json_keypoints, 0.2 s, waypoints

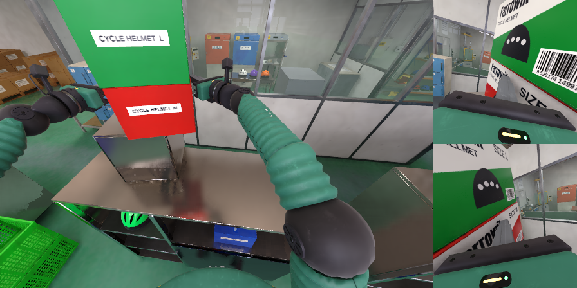R 694 94 1770, 78 62 0, 62 -78 1, 0. L 645 351 1773, 95 -31 0, -31 -95 -1, 0. Base. Head 0 41. Camera 121 4 1946, 75 0 -66, 0 -100 0
{"right": {"points": [600.3, 19.2, 1770.6, 688.2, 101.5, 1770.2, 700.6, 85.8, 1770.3]}, "left": {"points": [530.8, 387.9, 1772.5, 641.9, 341.6, 1773.0, 648.1, 360.7, 1773.1]}, "base": [0.0, 0.0, 0.000], "head": [0.002, 0.719]}

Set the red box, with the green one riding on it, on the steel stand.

{"right": {"points": [594.3, 82.5, 1773.0, 677.7, 169.4, 1773.9, 691.1, 154.1, 1774.0]}, "left": {"points": [524.1, 430.6, 1773.3, 634.7, 382.9, 1773.8, 641.0, 401.8, 1773.9]}}
